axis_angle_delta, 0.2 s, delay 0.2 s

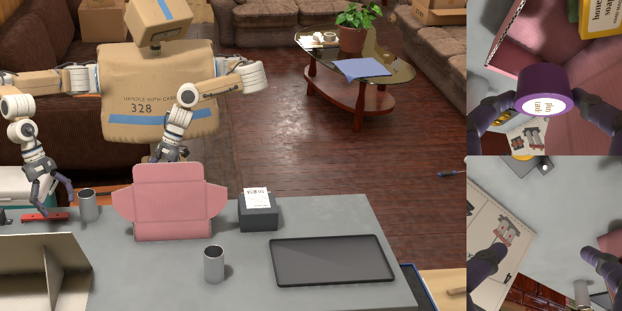R 500 -317 163, 31 31 -90, -71 70 0, 75, tips 0 -46 146, 0 46 147. L 412 -35 142, 30 -41 -86, 81 59 0, 51, tips 0 34 145, 0 -34 146. Base. Camera 1888 2 1142, -85 12 -52, 14 99 0

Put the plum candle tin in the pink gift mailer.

right position: 0.0 -0.1 0.0; rotation: 0.81 0.56 -0.14 0.1; gripper: 7.5; thumb: 0.0 0.0 0.0; index: 0.0 0.0 0.0
left position: 0.5 0.0 -0.7; gripper: 3.6; thumb: 0.0 -2.2 -0.6; index: 0.0 3.2 -1.0
base: 0.0 0.0 0.0
